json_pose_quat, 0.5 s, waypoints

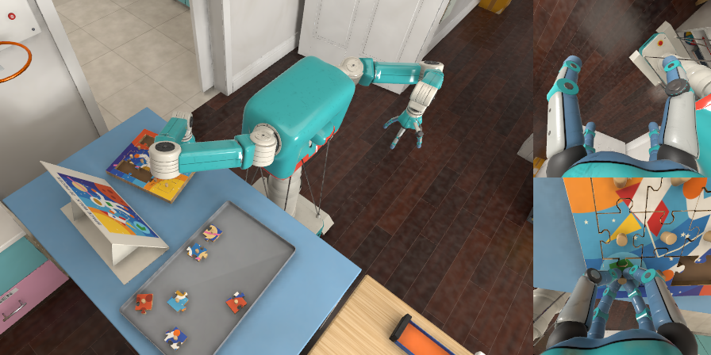R -271 -339 41, -2 0 -100, -85 53 1, 7, tips 0 -10 123, 11 0 123, 0 10 123, -10 0 123. L 368 205 211, 0 0 -100, 0 -100 0, 126, tips 0 73 123, 73 0 123, 0 -73 123, -73 0 123. Base. Camera 557 -904 1277, -34 46 -82, 76 65 5
{"right": {"position": [-0.271, -0.339, 0.041], "rotation": [0.007, 0.487, -0.874, -0.005], "gripper": 0.007, "thumb": [0.000, -0.010, 0.123], "index": [0.011, 0.000, 0.123], "middle": [0.000, 0.010, 0.123], "ring": [-0.010, 0.000, 0.123]}, "left": {"position": [0.368, 0.205, 0.211], "rotation": [0.000, -1.000, 0.000, 0.001], "gripper": 0.126, "thumb": [0.000, 0.073, 0.123], "index": [0.073, 0.000, 0.123], "middle": [0.000, -0.073, 0.123], "ring": [-0.073, 0.000, 0.123]}, "base": [0.000, 0.000, 0.000]}

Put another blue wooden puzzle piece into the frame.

{"right": {"position": [-0.271, -0.339, 0.040], "gripper": 0.014, "thumb": [0.000, -0.015, 0.123], "index": [0.015, 0.000, 0.123], "middle": [0.000, 0.014, 0.123], "ring": [-0.014, 0.000, 0.123]}}
